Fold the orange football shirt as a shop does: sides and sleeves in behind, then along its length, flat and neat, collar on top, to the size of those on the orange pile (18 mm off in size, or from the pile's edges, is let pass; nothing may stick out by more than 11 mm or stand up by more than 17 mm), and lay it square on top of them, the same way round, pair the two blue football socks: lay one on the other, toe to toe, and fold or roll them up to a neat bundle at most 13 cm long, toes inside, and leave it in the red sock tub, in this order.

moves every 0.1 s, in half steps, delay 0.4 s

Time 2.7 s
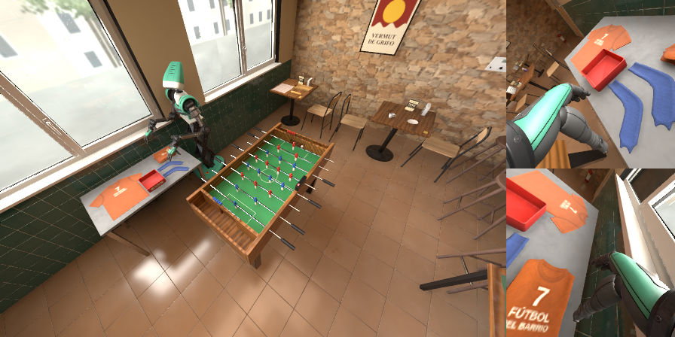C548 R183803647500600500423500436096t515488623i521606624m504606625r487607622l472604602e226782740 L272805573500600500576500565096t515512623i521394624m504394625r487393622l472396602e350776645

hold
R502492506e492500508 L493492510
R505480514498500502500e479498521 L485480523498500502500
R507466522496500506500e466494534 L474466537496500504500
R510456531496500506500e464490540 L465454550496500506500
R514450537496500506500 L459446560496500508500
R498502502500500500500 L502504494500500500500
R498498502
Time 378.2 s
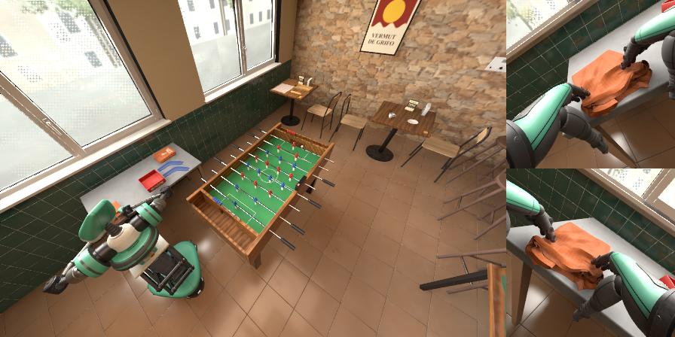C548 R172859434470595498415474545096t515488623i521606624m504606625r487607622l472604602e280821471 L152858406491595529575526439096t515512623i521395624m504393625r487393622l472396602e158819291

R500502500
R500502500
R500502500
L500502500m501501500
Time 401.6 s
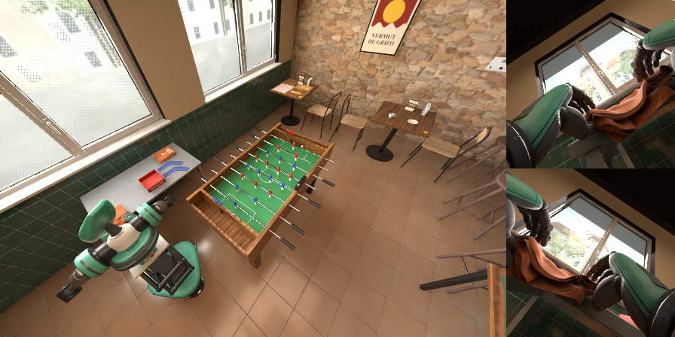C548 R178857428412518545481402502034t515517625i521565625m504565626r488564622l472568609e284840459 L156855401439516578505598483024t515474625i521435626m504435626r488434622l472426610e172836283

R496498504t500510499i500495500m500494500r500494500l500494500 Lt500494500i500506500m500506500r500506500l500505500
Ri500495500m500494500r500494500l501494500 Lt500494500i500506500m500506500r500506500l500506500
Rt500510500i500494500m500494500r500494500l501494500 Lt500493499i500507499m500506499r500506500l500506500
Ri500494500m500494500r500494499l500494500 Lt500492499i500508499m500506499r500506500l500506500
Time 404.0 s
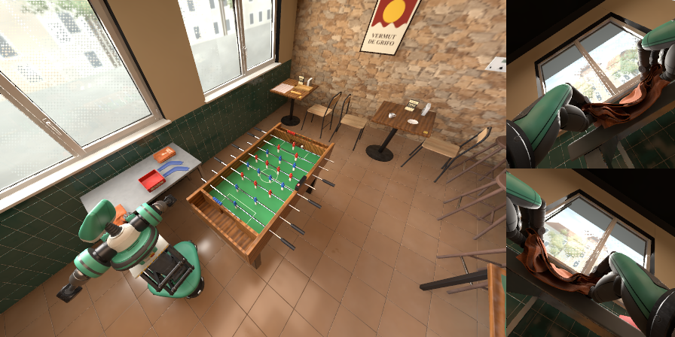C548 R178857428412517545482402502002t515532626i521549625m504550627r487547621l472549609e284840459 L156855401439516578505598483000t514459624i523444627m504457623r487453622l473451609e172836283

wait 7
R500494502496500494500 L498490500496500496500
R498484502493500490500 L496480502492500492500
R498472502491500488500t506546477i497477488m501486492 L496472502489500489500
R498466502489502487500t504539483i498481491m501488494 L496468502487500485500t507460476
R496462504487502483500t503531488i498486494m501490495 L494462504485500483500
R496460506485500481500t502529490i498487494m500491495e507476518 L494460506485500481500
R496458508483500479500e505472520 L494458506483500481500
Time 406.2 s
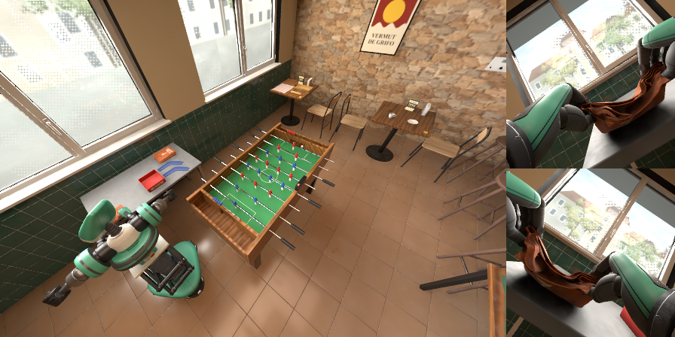C548 R175840432426558534449419528003t514532626i518550625m504550627r487547621l472549609e287827468 L152837404452558566538582457000t514459624i523445627m504457623r487453622l473451609e165821278

R489468515479498473500t505543480i500479490m500487493 L489472513479498473500
R489472515479498475500t503539483i498482492m499488494 L489474513481498475500
R487476513481498477500t504543479i497481490m499487493 L489476511481498477500e478474535
R489478513483498479500t505547476i497479489m502487492 L492480510483500479500t507460476e480474533
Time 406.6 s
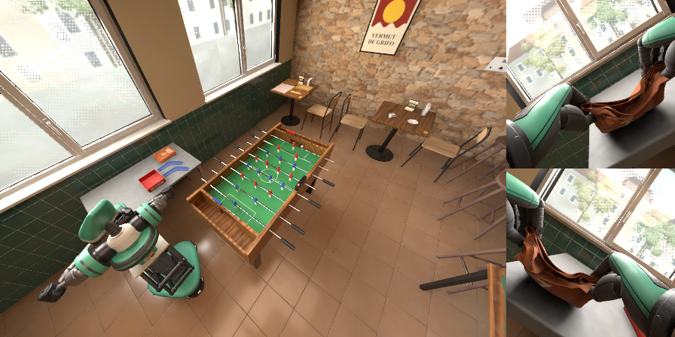C548 R173833434438575523435434537003t515532627i518550625m505550627r487547621l472549609e284822470 L150831406463574556553566447000t514459624i523445627m504457623r487453622l473451609e162816281

R491482514485498483500t505544479i497480490m503489493 L492484510485500481500
R491486512487498485500t503536485i498483492m503491495 L494488508489498483500
R494488508491498488500t502529489i498487494m503492496 L494488506491498488500
R498494504 L498492504
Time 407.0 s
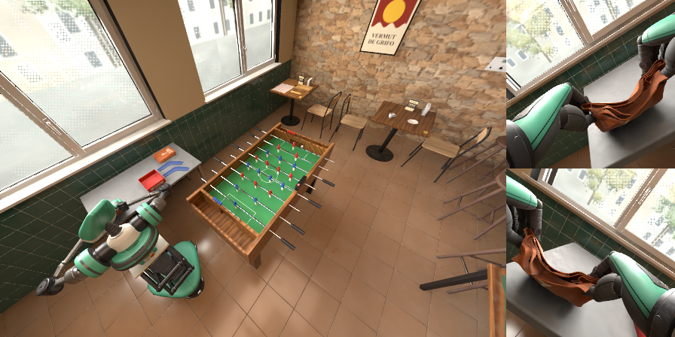C548 R171827437454589509423455545002t515532626i521549625m502549626r487547621l472549609e278814473 L148825408479588542565545439000t514458624i523445627m504457623r487453622l473451609e156810290

hold
hold
hold
hold
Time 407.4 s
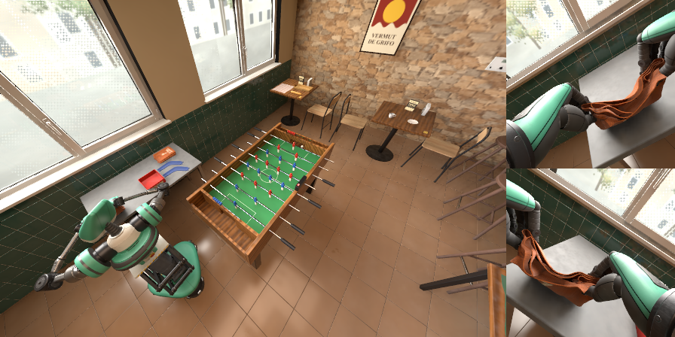C548 R170825439463593502418467547002t515532626i520550626m503549626r487547621l472549609e276812473 L147823409488593535569533436000t514458624i523445627m504457623r487453622l473451609e154808294

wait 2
R500492498e498498496 L500492498e504502502
R500478498e499500488 L502478498e510502505
R502462498e501494482 L502462498e516492505
R504452498e503486478 L502452498500500502500e518484505
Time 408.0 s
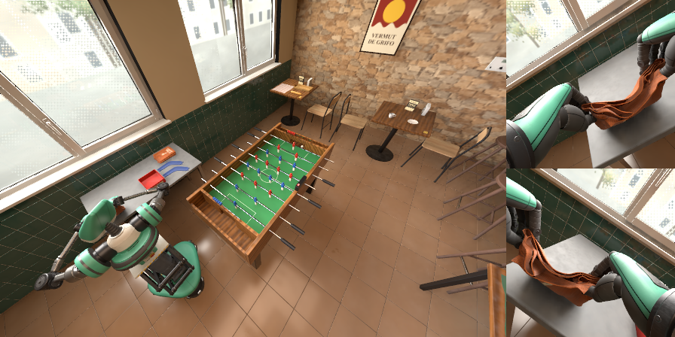C548 R170825439464593501418467547002t515532626i519551626m505550627r487547621l472549609e276812474 L148822410488593535570533436000t514458624i523445627m504457623r487453622l473451609e154808295

R502444498e501480478 L502446498e520478507
R502446500e501474478 L502446500e518474507
R500454500e505472480 L500454500e518470503
R500458502e505470482 L500456500e518468501
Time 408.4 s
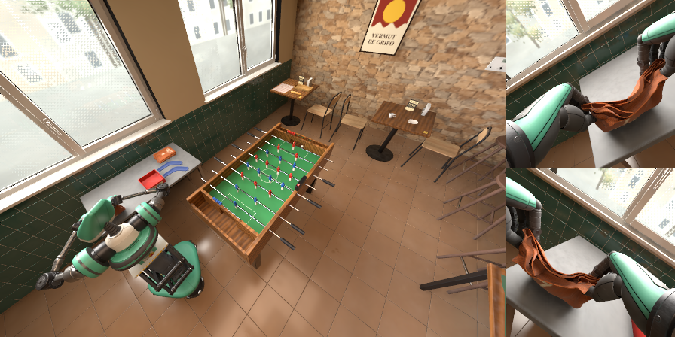C548 R170817439464593501418467547002t515532626i519551626m505550627r487547621l472549609e276810470 L148815409488593535569533436000t514458624i523445627m504457623r487453622l473451609e156807296

R500458500e505468482 L500458500e516468501
R500458500e505468484 L500460500e516468501
R500460500e505468484 L500460500e516470501
R500460500e505470482 L500458500e516470503
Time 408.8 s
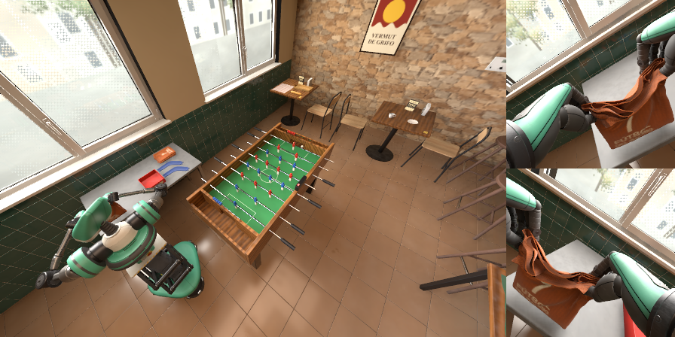C548 R170806439464593501418467547002t515532626i519551626m505550627r487547621l472549609e276804466 L148804409488593535569533436000t514458624i523445627m504457623r487453622l473451609e160800297

R500458500e503470482 L500458502e516470503
R500460500e503470482 L500462500e516470503
R500462500e503472482 L500462500e516472503
R500464500e501476480 L500462500e518476505
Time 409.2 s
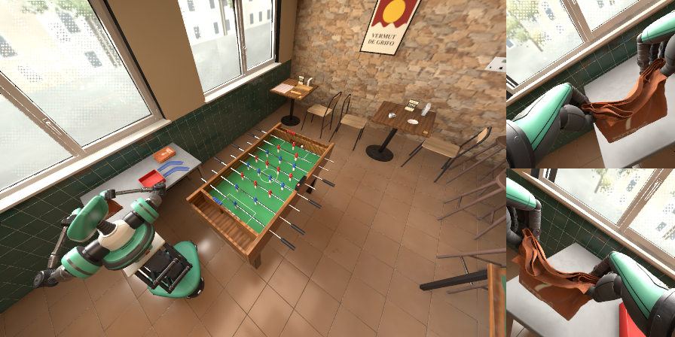C548 R170798439464593501418467547002t515532626i519551626m505550627r487547621l472549609e277797462 L148795409488593535569533436000t514458624i523445627m504457623r487453622l473451609e163794298

R500470500e503480478 L498470500e520480505
R500484500e503492478 L500484502e518492505
R500496500e499504484 Le512504507
Re496510492 L500502500
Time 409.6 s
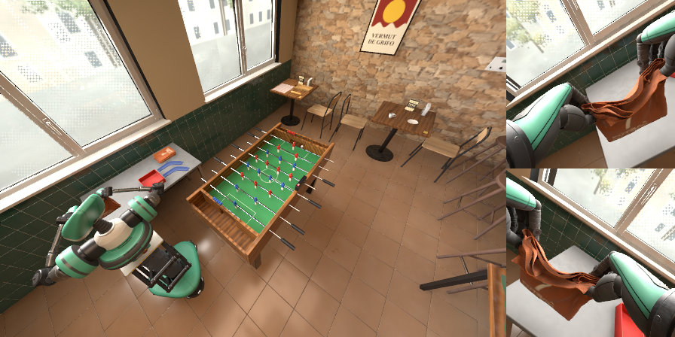C548 R170790439464593501418467547002t515532626i519551626m505550627r487547621l472549609e278792459 L148788409488593535570533436000t514458624i523445627m504457623r487453622l473451609e166789298

hold
L498496500500500500500
hold
hold
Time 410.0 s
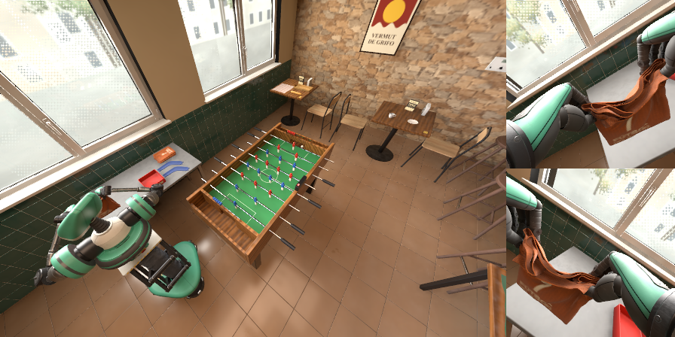C548 R170787439464593501418468547002t515532626i519551626m505550627r487547621l472549609e278790455 L148785410488593534570533436000t514458624i523445627m504457623r487453622l473451609e170787299

hold
R500498500
hold
hold
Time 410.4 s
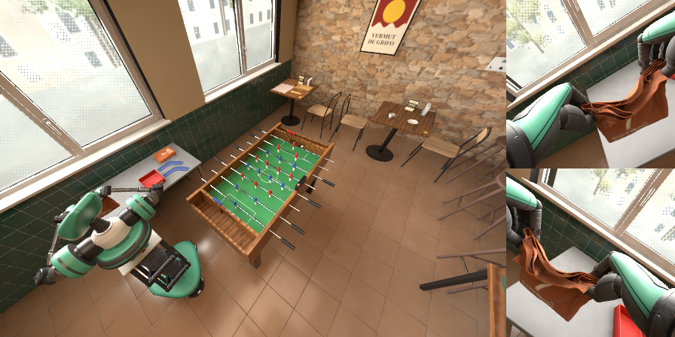C548 R170787439464593501418467547002t515532626i519551626m505550627r487547621l472549609e278791455 L147785410488593534570533436000t514458624i523445627m504457623r487453622l473451609e170787300

hold
hold
R506496496498502498500 L508496496498500498500
R514496495496502496500 L514496493498498496500
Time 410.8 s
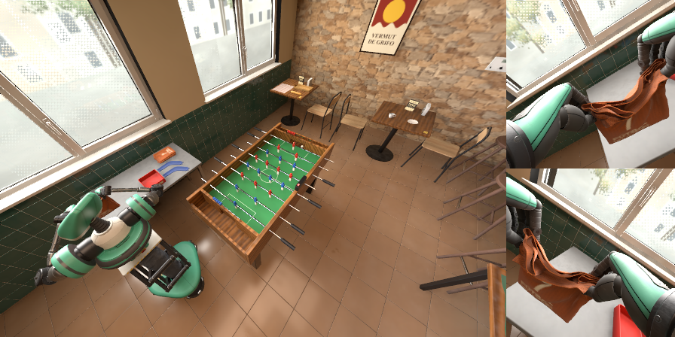C548 R170787439464593501418467547002t515532626i519551626m505550627r487547621l472549609e278791455 L147785410488593534570533436000t514458624i523445627m504457623r487453622l473451609e170787300

R520494493496500496500 L521494489498498496500
R524494491496500496500 L523494485496498496500
R527494487494502496500 L527494483496496494500
R529494487494502496500 L527494483496496494500
R529494489496502494500 L527494485496498494500
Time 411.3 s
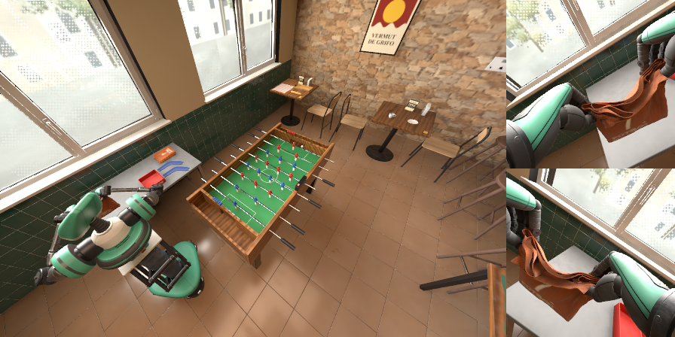C548 R171787438465594500418470548002t515532626i519551626m505550627r487547621l472549609e278791455 L149785409490594534571531436000t514458624i523445627m504457623r487453622l473451609e170787299

R526494491496502494500 L525494485496498494500
R520494491496502496500 L521494487496498494500
R516496493496500496500 L516496491496498496500
hold
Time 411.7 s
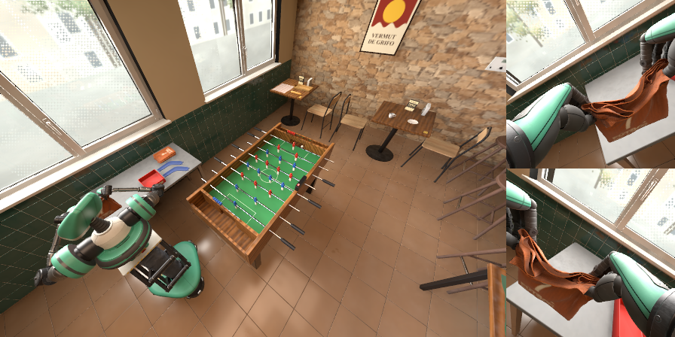C548 R176786436468595497418473550002t515532626i519551626m505550627r487547621l472549609e280791455 L154784406492595532573527437000t514458624i523445627m504457623r487453622l473451609e170787299

R502498498 L504498498
hold
R500498500
hold
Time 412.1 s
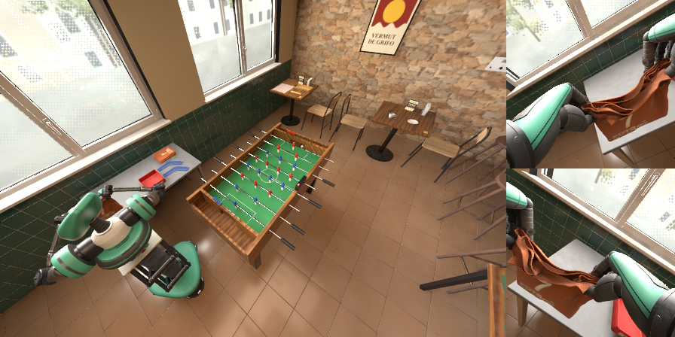C548 R182785434471596495417478551002t515532626i519551626m505550627r487547621l472549609e281791456 L159783403496596529575522438000t514458624i523445627m504457623r487453622l473451609e169787299

hold
hold
R502498500
hold
